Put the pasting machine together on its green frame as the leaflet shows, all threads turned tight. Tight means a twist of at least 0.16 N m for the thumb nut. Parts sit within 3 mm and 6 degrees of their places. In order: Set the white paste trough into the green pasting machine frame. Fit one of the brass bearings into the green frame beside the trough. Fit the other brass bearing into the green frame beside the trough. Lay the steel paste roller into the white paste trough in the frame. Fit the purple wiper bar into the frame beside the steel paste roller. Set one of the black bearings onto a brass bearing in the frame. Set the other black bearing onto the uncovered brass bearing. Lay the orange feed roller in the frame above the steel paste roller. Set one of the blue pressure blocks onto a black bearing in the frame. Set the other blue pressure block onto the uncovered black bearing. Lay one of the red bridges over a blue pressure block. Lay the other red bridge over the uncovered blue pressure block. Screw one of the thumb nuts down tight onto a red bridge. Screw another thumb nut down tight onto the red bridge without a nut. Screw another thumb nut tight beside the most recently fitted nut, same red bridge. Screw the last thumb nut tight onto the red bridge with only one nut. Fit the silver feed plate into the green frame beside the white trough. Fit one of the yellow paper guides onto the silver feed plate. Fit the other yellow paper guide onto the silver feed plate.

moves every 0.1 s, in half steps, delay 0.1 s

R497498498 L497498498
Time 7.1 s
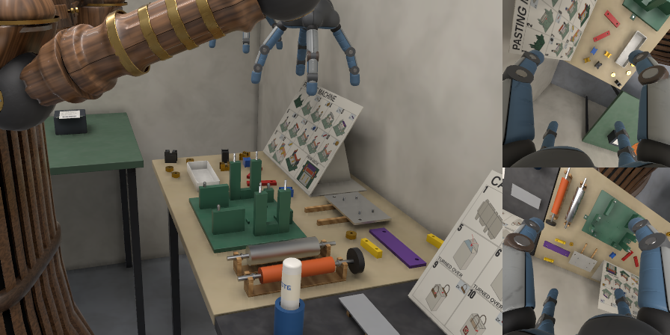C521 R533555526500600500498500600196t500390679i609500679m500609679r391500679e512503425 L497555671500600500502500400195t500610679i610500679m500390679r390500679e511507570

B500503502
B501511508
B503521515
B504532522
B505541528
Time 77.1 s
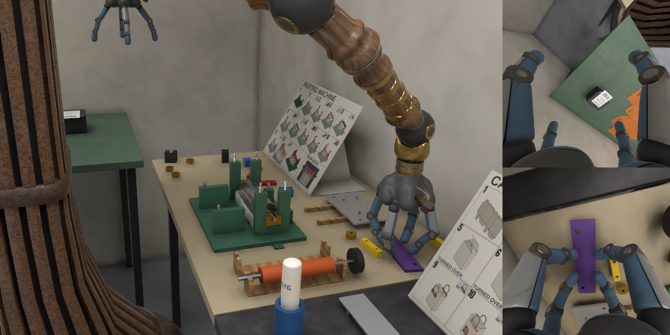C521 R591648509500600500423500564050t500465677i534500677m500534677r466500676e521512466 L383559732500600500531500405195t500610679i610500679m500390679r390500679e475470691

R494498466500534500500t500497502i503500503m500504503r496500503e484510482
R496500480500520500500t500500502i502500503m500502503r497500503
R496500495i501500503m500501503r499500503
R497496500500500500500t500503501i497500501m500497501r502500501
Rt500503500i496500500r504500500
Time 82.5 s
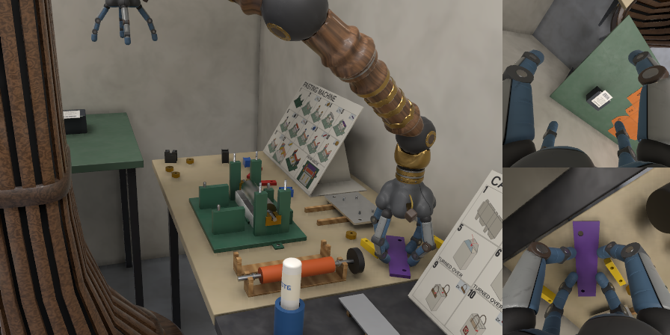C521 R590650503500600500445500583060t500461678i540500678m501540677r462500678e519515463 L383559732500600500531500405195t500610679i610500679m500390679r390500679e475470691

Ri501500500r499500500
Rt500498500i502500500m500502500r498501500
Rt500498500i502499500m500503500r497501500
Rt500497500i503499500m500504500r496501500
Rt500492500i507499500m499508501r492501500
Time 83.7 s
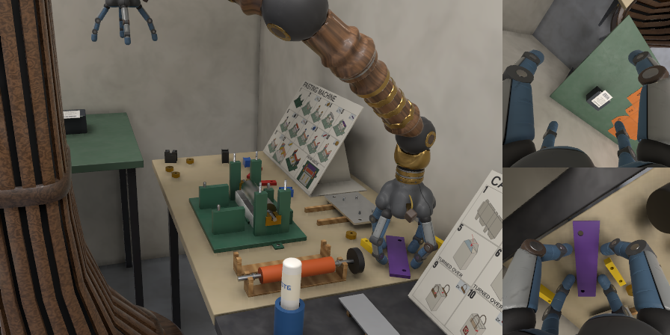C521 R590651503500600500445500583078t500451679i549500678m500548679r452500679e519515463 L383559732500600500531500405195t500610679i610500679m500390679r390500679e475470691

R496482498500502500500
R497474500500506500500
R499472498500516500500
R500476500500526500500
R500484500500532500500e505492506
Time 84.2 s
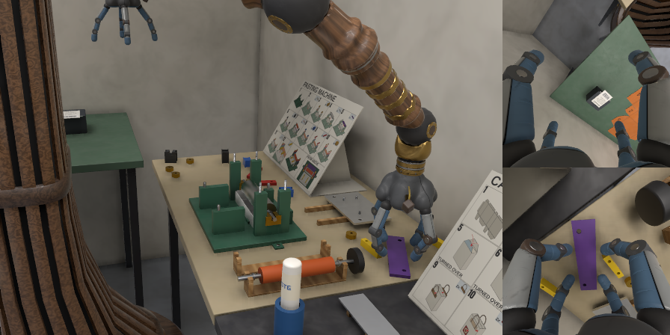C521 R590645503500600500452500588077t500451678i549500678m500548679r451500679e519511460 L383559732500600500531500405195t500610679i610500679m500390679r390500679e475470691

R500488500500534500500e507494508
R503488500500534500500e504498507
R500488500500534500500e502500506
R500490500500534500500e502500506
R500492500500534500500e504502507
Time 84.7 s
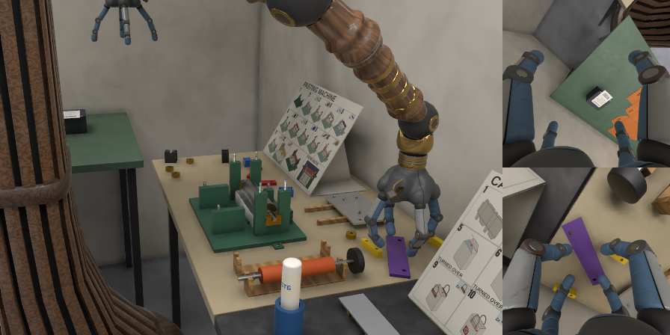C521 R591642504500600500484500599077t500451678i549500678m500548679r451500679e519508460 L383559732500600500531500405195t500610679i610500679m500390679r390500679e475470691

R500492500500534500500e505502509
R500492500500534500500
R500494500500530500500
R500494500500524500500
R498496501500514500500
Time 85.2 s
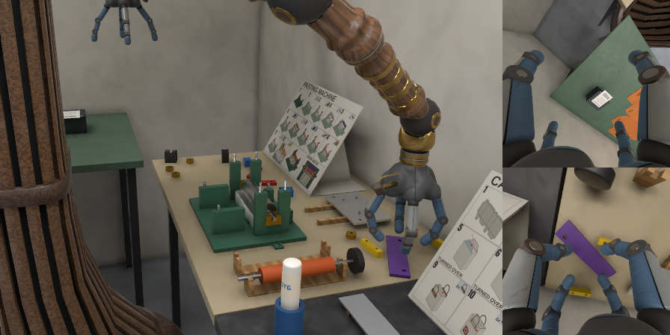C521 R591641504500600500515500599077t500451678i549500678m500548679r451500679e520508459 L383559732500600500531500405195t500610679i610500679m500390679r390500679e475470691

R497498500500506500500
hold
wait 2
Rt500497501i505500502m500504501r495500502
Rt500482505i524500505m500518505r477500505
Rt500464505i558500501m500539504r446500501
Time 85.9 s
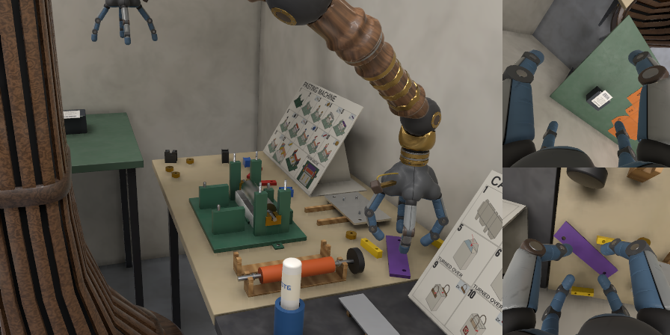C521 R591641504500600500520500598079t500451679i550500679m500549679r450500679e520508459 L383559732500600500531500405195t500610679i610500679m500390679r390500679e475470691

Rt500453501i579500484m500549500r420500484
Rt500459496i561500481m500542496r430500475
Rt500476495i531500484m500525495
Rt500489497i516500489r483500488
Ri512500490r493500494
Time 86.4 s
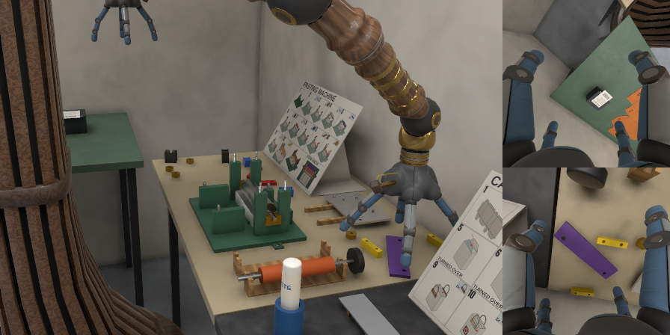C521 R591641504500600500520500598193t500393680i634500667m500606680r361500663e520508459 L383559732500600500531500405195t500610679i610500679m500390679r390500679e475470691

hold
Rt500501500i503500497
R500506500t500503500m500497501
R504522502502498499500t500507502i501500499m500491503r503500503
R507534502t500501500i503500497m500498501r500500501
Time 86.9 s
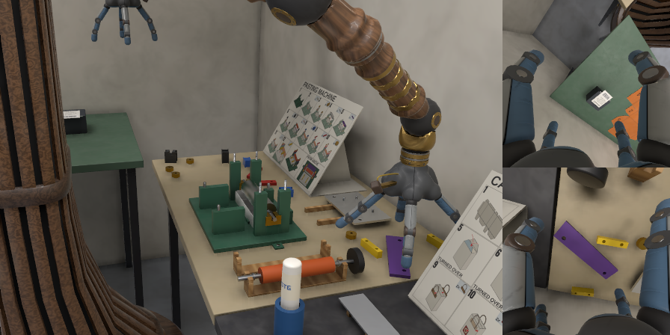C521 R592641504500600500520500598196t500391679i643500660m500609679r354500657e520508460 L383559732500600500531500405195t500610679i610500679m500390679r390500679e475470691

R507538502t500504501i502500498m500493502r503500502e502534536
R504534502t500499498i504500496m500502498r499500499e501530534
R501526502t500505499m500497498e500526527
R497516500t500509499m500493498e500518518
Rt500511500m500490499e502508511
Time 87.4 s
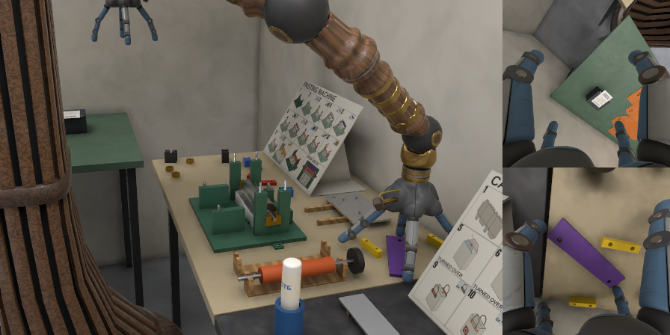C521 R594651504500600500519500598188t500396679i641500662m500603680r357500661e519516466 L383559732500600500531500405195t500610679i610500679m500390679r390500679e475470691

Rt500504501m500497501
Rt500506502i502500498m500490503r500499500
Rt500511502i498500501m500483503r504500504
Rt500513502i495500504m500481503r508500507
Ri494500504m499481503r510500507
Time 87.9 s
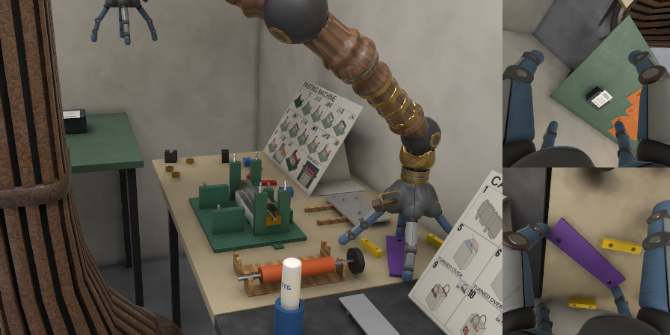C521 R594651504500600500519500598176t500402679i639500664m501598679r358500661e520516466 L383559732500600500531500405195t500610679i610500679m500390679r390500679e475470691

Rt500513501i496500503m499480502r508500506
Ri498500501r508500505
Rr508500505
R499500498i501500499r508500505
R499496498r508500504
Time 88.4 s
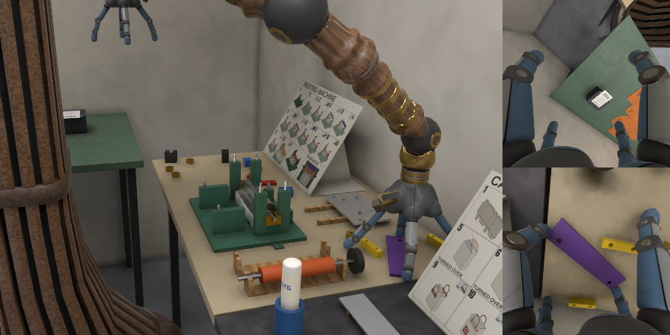C521 R594651504500600500519500598175t500403679i627500672m500597679r371500671e519516466 L383559732500600500531500405195t500610679i610500679m500390679r390500679e475470691

R499488498
R497478500i504500497r504500502
R497478500t500513502m501481502r505500502
hold
R497496500
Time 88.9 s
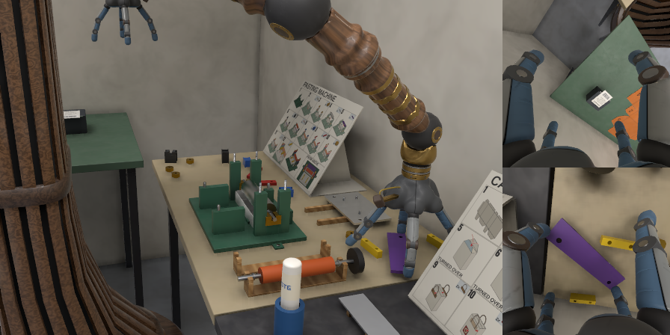C521 R594648504500600500519500598174t500403679i624500674m500597679r380500675e520514464 L383559732500600500531500405195t500610679i610500679m500390679r390500679e475470691

hold
hold
R496474501
R488450505500498500500
R472436517500494500500e507448475
R451434535501490502500e507442475
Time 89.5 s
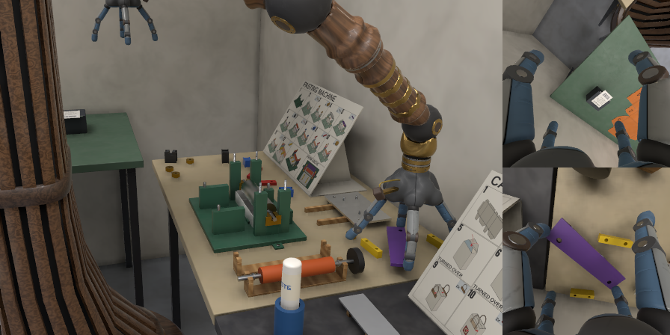C521 R593644505500600500519500598174t500403679i623500675m501597679r384500677e520510461 L383559732500600500531500405195t500610679i610500679m500390679r390500679e475470691

R438430544501488502500e504442475
R432430549500486503500e503444482
R432430549498486501500e504444486
R434434550500486500500e504448489
R443446542501488502500e503464495
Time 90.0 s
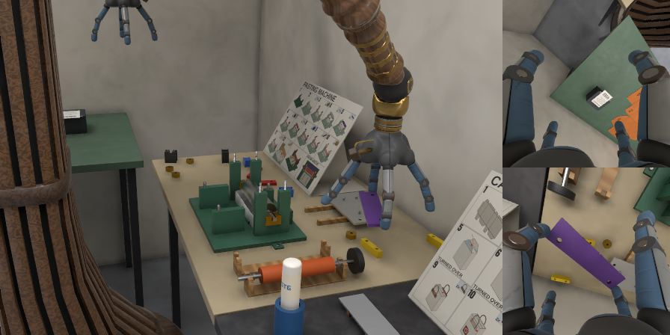C521 R577624517501600500507500600174t500403679i623500675m501596679r384500677e520492453 L383559732500600500531500405195t500610679i610500679m500390679r390500679e475470691

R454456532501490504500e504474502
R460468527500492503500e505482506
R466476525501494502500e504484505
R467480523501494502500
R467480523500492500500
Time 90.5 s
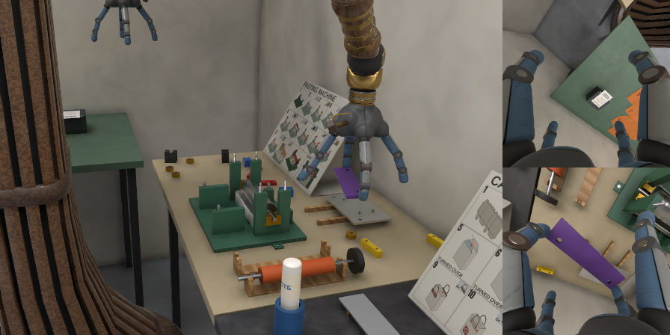C521 R564613526500600500498500600174t500403679i623500675m501596679r384500677e521483452 L383559732500600500531500405195t500610679i610500679m500390679r390500679e475470691

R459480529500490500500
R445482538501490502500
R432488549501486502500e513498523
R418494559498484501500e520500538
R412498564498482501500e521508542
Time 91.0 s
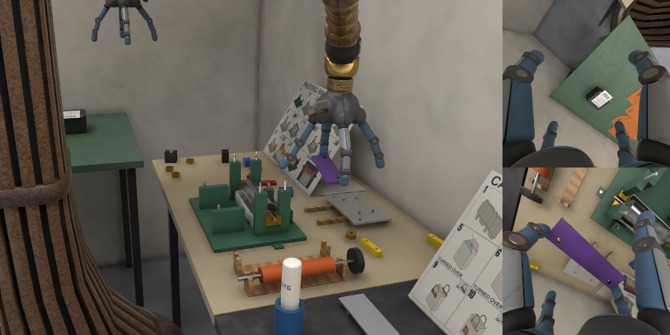C521 R551609536500600501488499599174t500403679i623500675m501596679r384500677e522480454 L383559732500600500531500405195t500610679i610500679m500390679r390500679e475470691

R412498564500482500500i506500496m499486502r501500501e520514544
R418500559500482500500t500505500m499492500e520512544
R427506553501484502500t500485498i523500483m499514498r470500481e518518545
R457506530t500488498e511512528
R487502506t500492499e504506510
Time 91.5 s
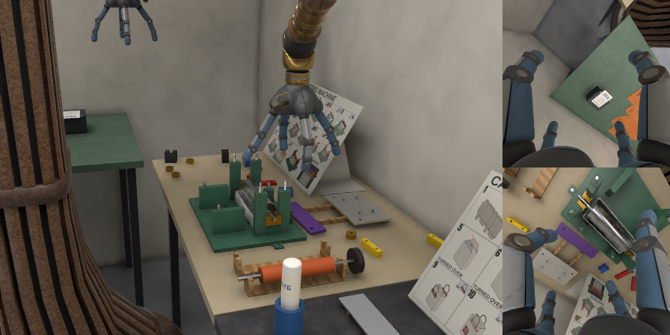C521 R529609553500600500471500596146t500413680i628500672m500579681r376500674e528482465 L383560732500600500531500405195t500610679i610500679m500390679r390500679e475470691

Rm500505499
R497498497500500500500t500502500
R499498498t500501500i498500502m500502500r501500501
Rt500495500i489500508m500507500r508500506
R499500498t500489501i477500516m500511501r519500513
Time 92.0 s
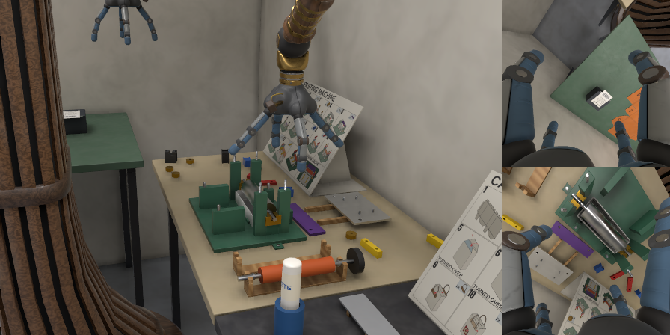C521 R527609555500600500471500596167t500406679i646500658m500592679r356500659e528483467 L383559732500600500531500405195t500610679i610500679m500390679r390500679e475470691

Rt500487500i470500516m500510500r525500515
Rt500493500i477500512m500510499r522500512
Rt500496499i486500506r517500507
Rt500496499
Rt500498499
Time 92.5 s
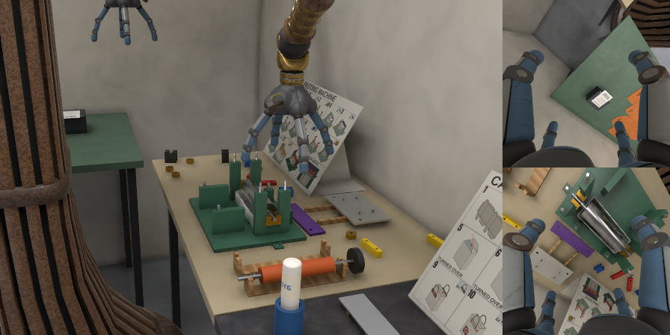C521 R527610555500600500471500596196t500392679i612500678m500608679r386500678e528483467 L383559732500600500531500405195t500610679i610500679m500390679r390500679e475470691

R499498498t500502500i498500500m500498500r502500500
R510498515502500493500t500509500i493500500m500493500r507500500
R528500534505500485500t500512500i488500500m500488500r512500500
R545504557509498476500t500510500i488500500m500488500r512500500
R556504573510498469500t500507500i488500500m500489500r512500500e514526549
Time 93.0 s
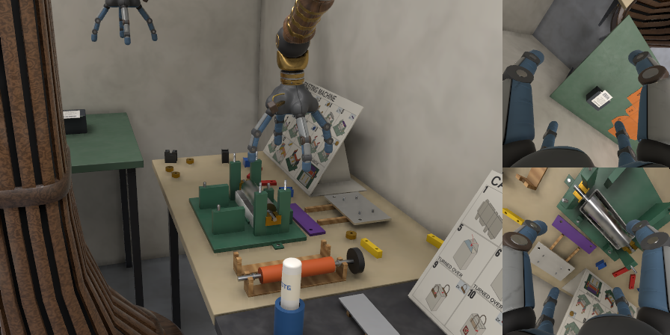C521 R531610558506600502471500596183t500399679i603500679m500601679r398500679e529484469 L383559732500600500531500405195t500610679i610500679m500390679r390500679e475470691

R560506578511498467500t500505500i495500500m500495500r505500500e514530555
R558508575511498467500t500505500i495500500m500496500r505500500e510536550
R542524557509500474500t500496500i496500500m500496500r504500500e503548540
R525548531505500482500t500496500i499500500m500499500r501500500e498556531
R511574512505500490500t500503500i499500500r501500500e492564521
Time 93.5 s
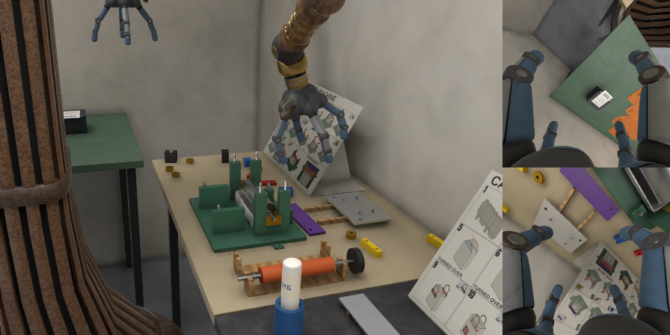C521 R546612577530595510469500595163t500408679i591500679m500591679r409500679e532493482 L383560732500600500531500405195t500610679i610500679m500390679r390500679e475470691

R501590502i494500501m500495501r506500501e487570519
R499584496t500502500i499500500m501500500r500501500e487560519
R497562497t500502500i501500500m500501500r499500500e489546515
R496534498
hold
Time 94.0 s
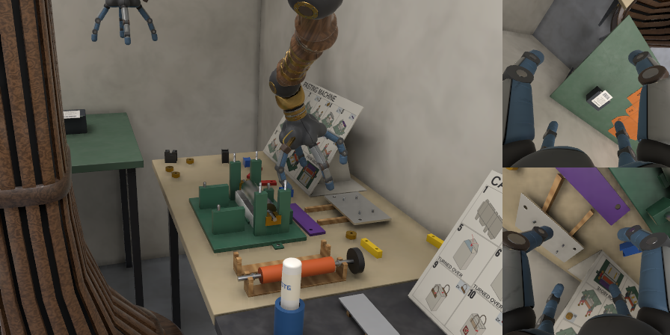C521 R549634580535593512469500595161t500409679i588500679m500589679r412500679e529508487 L383559732500600500531500405195t500610679i610500679m500390679r390500679e475470691

R497500497
hold
hold
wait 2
R499498496
hold
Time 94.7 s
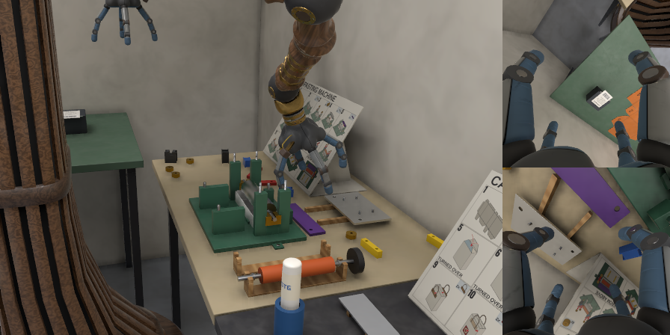C521 R549635580536593512469500595160t500410679i590500679m500590679r411500679e529510487 L383560732500600500531500405195t500610679i610500679m500390679r390500679e475470691

hold
R499518498499498498500
R500534500
R500532500
R502522496
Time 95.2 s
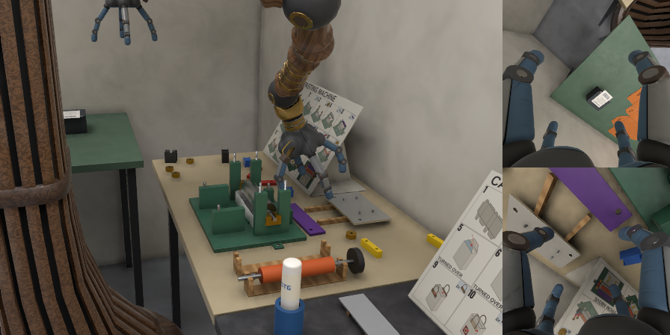C521 R549640580536593511468500595160t500410679i590500679m500590679r411500679e528512488 L383560732500600500531500405195t500610679i610500679m500390679r390500679e475470691

R504512483
R507502472
R511500467
R511500467i501498500
R512498468e501488486
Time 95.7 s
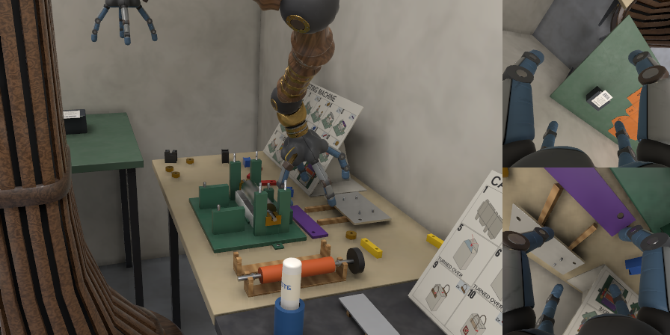C521 R551642575536593512469500595160t500410679i589501679m500590679r411500679e527514485 L383559732500600500531500405195t500610679i610500679m500390679r390500679e475470691

R510500469
R510500469
R509500468
R509500468e488508468
R512498468e480520459
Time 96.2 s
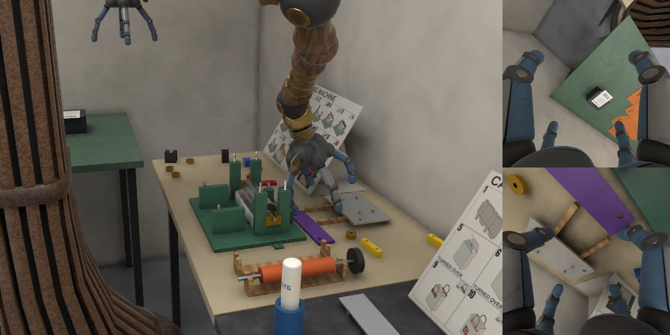C521 R554642567536593512469500595160t500410679i589501679m500590679r411500679e526511479 L383560732500600500531500405195t500610679i610500679m500390679r390500679e475470691

R512498468
R509500468
R510500469
R510500469
R510500469
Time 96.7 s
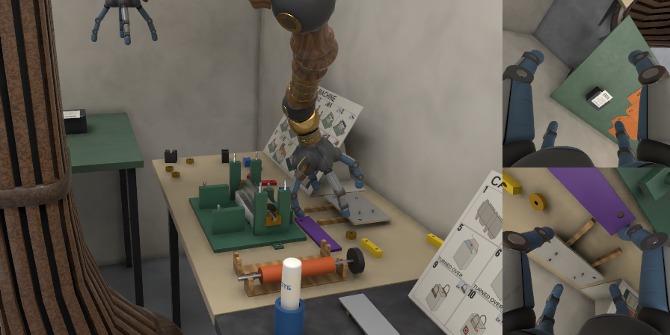C521 R558642559536593512469500595160t500410679i590500679m500590679r411500679e523512470 L383559732500600500531500405195t500610679i610500679m500390679r390500679e475470691

R510500469
R510500469i501499499
R509500474e488508481
R504498483e490510485
Re497504497
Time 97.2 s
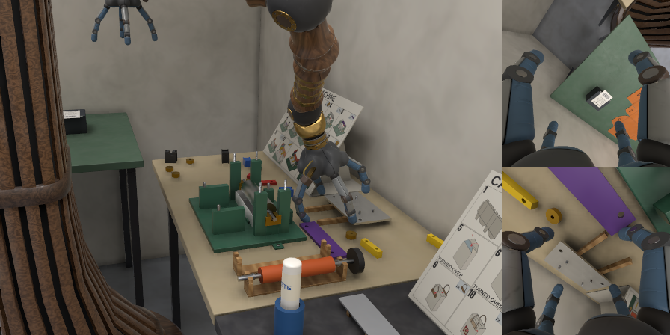C521 R560642552536593512469500595160t500410679i590500678m500590679r411500679e521511464 L383559732500600500531500405195t500610679i610500679m500390679r390500679e475470691

R498490501e497504497
R498482504i500500501e495506494
R497486503e497504497
hold
R497498500
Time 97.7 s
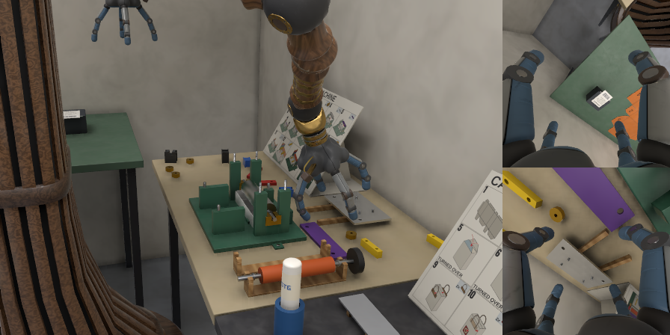C521 R560640552536593512469500595160t500410679i590500679m500590679r411500679e519512461 L383559732500600500531500405195t500610679i610500679m500390679r390500679e475470691

hold
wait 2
R501484489500500503500
R502472475498500507500
R505476445495498515500
R504488419491498524500e498458470
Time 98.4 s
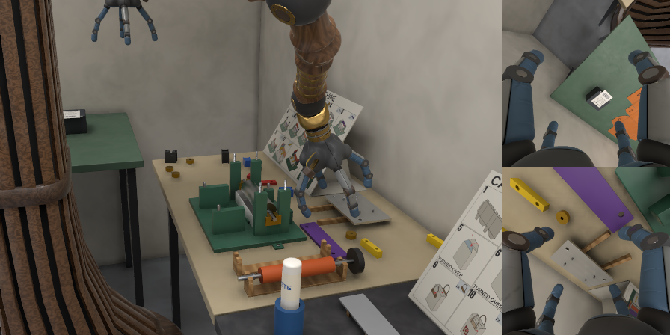C521 R560636548532594511468500595160t500410679i590500679m500590679r411500679e520508460 L383559732500600500531500405195t500610679i610500679m500390679r390500679e475470691

R496494408491500529500e480484456
R479498407490498531500e477496459
R455502422491496526500e485490471
R440506441493498522500e490492480
R446506460493500517500e484508479
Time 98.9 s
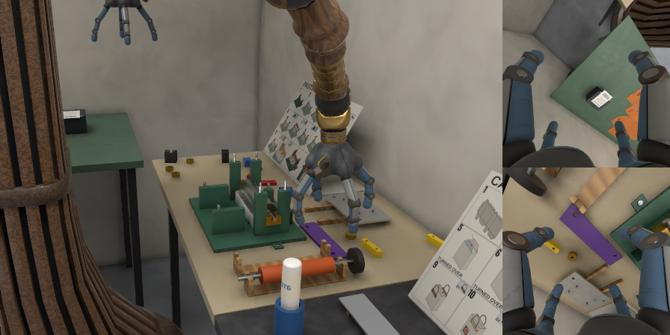C521 R553636525508600503466500594160t500410679i590500679m500590679r411500679e515501448 L383559731500600500531500405195t500610679i610500679m500390679r390500679e475470691

R459506475495500512500e477528480
R475504487e485522489
R490502495e497508500
Re504504507
R500498500
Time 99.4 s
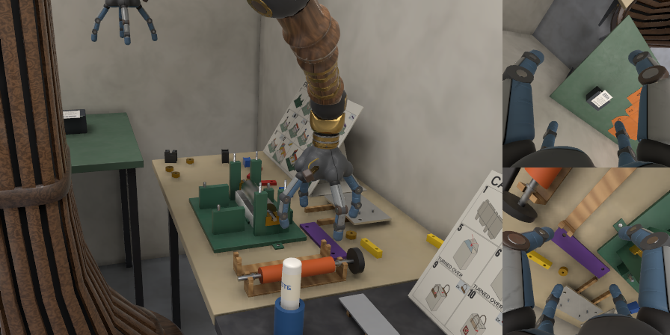C521 R546637520500600501466500594160t500410679i590500679m500590679r411500679e511504443 L383559732500600500531500405195t500610679i610500679m500390679r390500679e475470691

hold
hold
R497498500
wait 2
Rr499500500
Rt500497500i509500499m500503500r490500499
Rt500492501i522500496m500510501r475500496
Rt500486501i537500490m500511501r460500489
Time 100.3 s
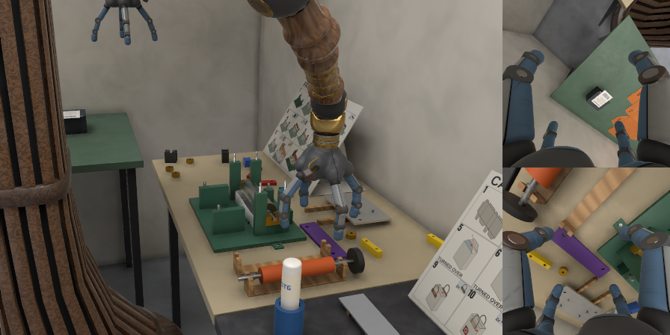C521 R546637520500600500466500594161t500410679i592500679m500590679r408500679e511504443 L383559732500600500531500405195t500610679i610500679m500390679r390500679e475470691

Rt500486500i543500482m500515499r462500485
Rt500492500i533500482m500511499r474500486
Rt500496500
Rt500496499r491500494
Rt500498499r494500495
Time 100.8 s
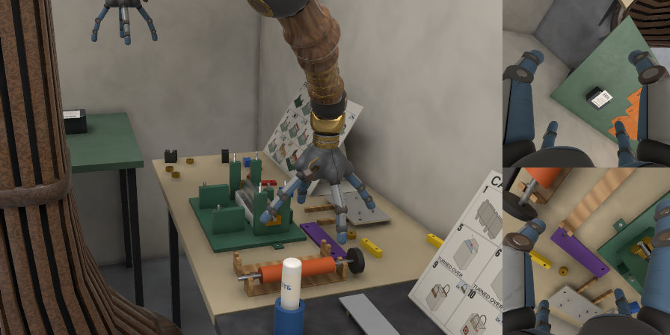C521 R546637520500600500466500594196t500393680i644500659m500610679r361500663e511504443 L383559732500600500531500405195t500610679i610500679m500390679r390500679e475470691

R497502500t500502499i501500499m500497500r496500496
R497520500t500503501i500501500m500496502r499500499
R499540498500498500500t500506502i495500505m500491503r503500503
R499548498t500501500i501500500m501500500r499500500
R500548500500500500500t500502500i499500501m500496500r501500501
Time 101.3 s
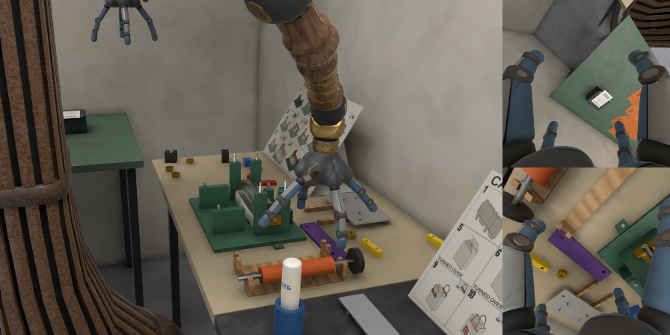C521 R546642520500600500466500594192t500394680i645500659m500606680r355500659e511508445 L383559732500600500531500405195t500610679i610500679m500390679r390500679e475470691

R498540501t500499499i502500498m500503498r498500498
R497530500t500505499m500497498
R497516500t500510499m500492499
Rt500512500m500489500
Rt500503501m500495501
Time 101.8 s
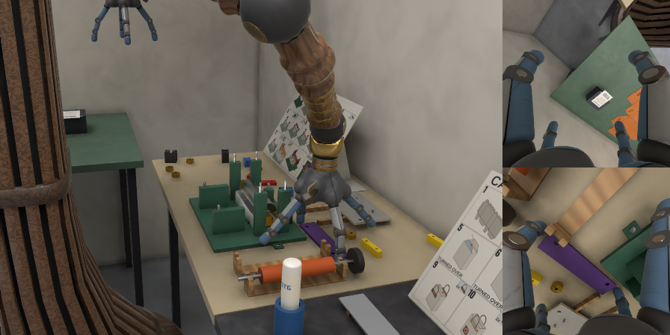C521 R546651520500600500466500594186t500398678i643500660m500603678r354500658e510514448 L383559732500600500531500405195t500610679i610500679m500390679r390500679e475470691

Rt500505502i499500500m500490503r505500505
Rt500506502i495500504m500488503r508500506
Ri492500506
Rt500507501i494500505r510500508
Ri496500503r506500504
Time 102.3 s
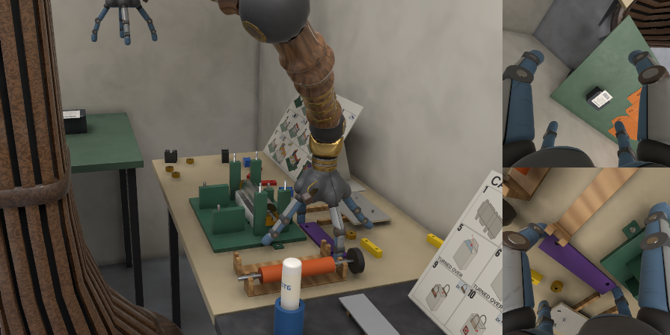C521 R546651520500600500466500594178t500402679i635500667m500599679r363500665e510514448 L383560732500600500531500405195t500610679i610500679m500390679r390500679e475470691

hold
R499504498t500507501i498500501m500489502r502500501
R499498498r506500503
R499492498r507500504
R502486499i496500502m500489502r507500504
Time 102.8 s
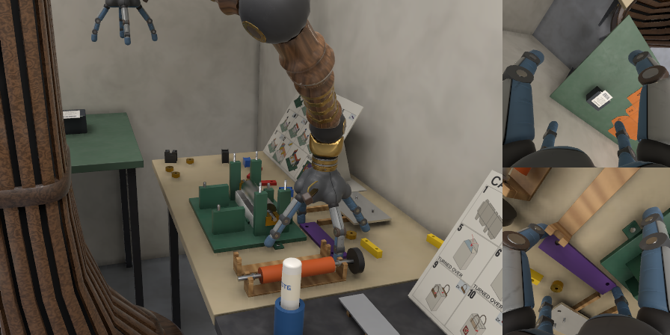C521 R546651520500600500466500594176t500403679i629500671m500598679r371500671e510514448 L383559732500600500531500405195t500610679i610500679m500390679r390500679e475470691

R503482500t500507501i495500503r507500503
R504482502i495500503
R505484503i495500503r504500502
R505486503r504500502
R505486503e512490511
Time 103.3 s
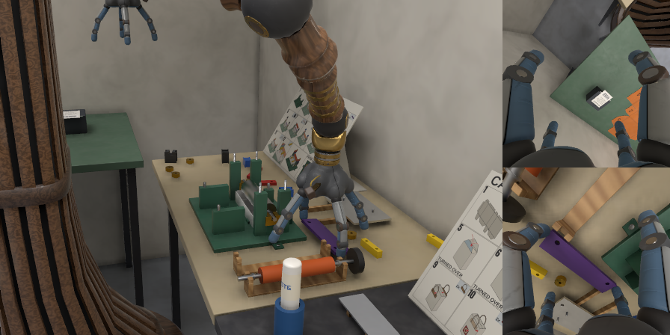C521 R547647520500600500466500594175t500403679i623500674m501598679r381500676e511512447 L383559732500600500531500405195t500610679i610500679m500390679r390500679e475470691

R508488503i499500500
R510490502
R507492502t500492499i525500482m500505498r470500480
Rt500493499
hold
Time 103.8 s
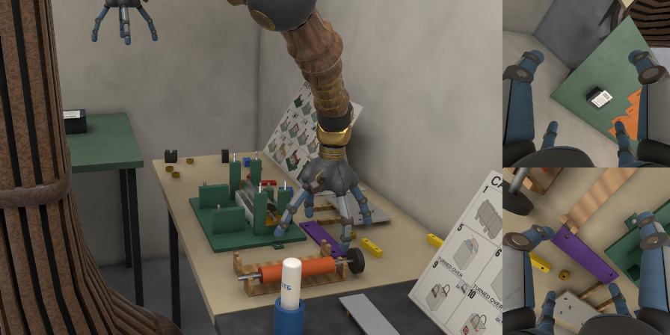C521 R550645522500600500466500594161t500408680i627500672m500588681r377500674e512509448 L383559732500600500531500405195t500610679i610500679m500390679r390500679e475470691

hold
hold
Rt500501500
Rt500504500
Rt500501500m500498500
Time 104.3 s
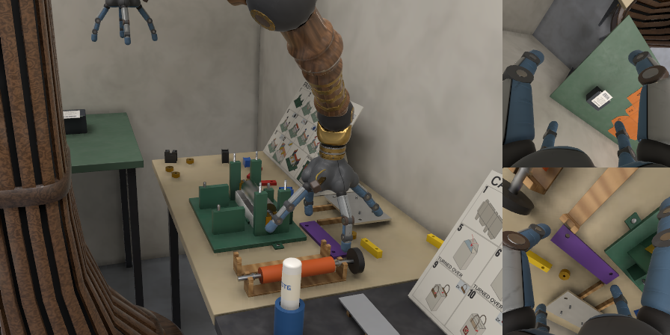C521 R550644522500600500466500594170t500403679i646500658m500593679r355500657e512509448 L383559732500600500531500405195t500610679i610500679m500390679r390500679e475470691

R496502501t500498500m500501500
R493508504t500493500m500508500
R493514504499498498500t500491500m500513500
R494516505t500493500
R495516504
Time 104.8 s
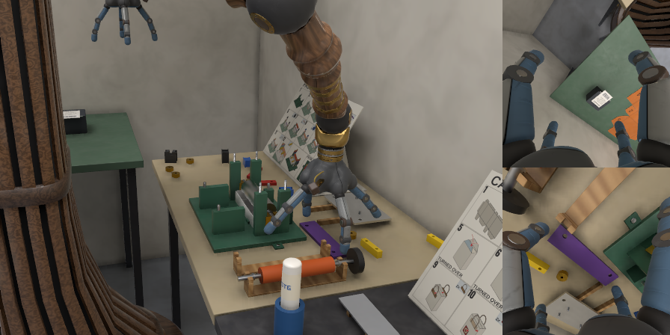C521 R549646522500600500465500594182t500398679i646500658m500600679r355500657e512511449 L383559732500600500531500405195t500610679i610500679m500390679r390500679e475470691

R497518500
R499520498
R497520500
R497512500
Rm499500500
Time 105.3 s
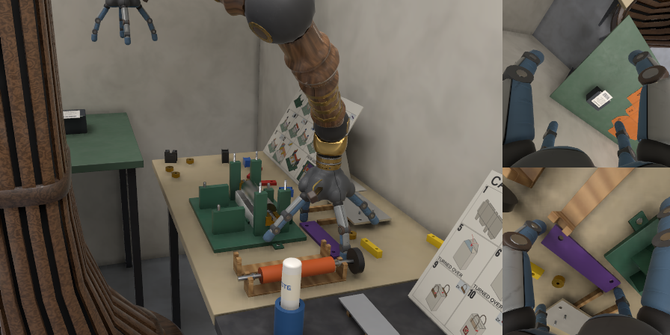C521 R549651523500600500465500594191t500395679i646500658m501605679r354500657e512515451 L383559732500600500531500405195t500610679i610500679m500390679r390500679e475470691

Rt500506500m500494500
Rt500512500m500489500
Rt500513501m500487501
Rt500504502m500492503r500500501
Rt500506502i496500503m500486504r502500502
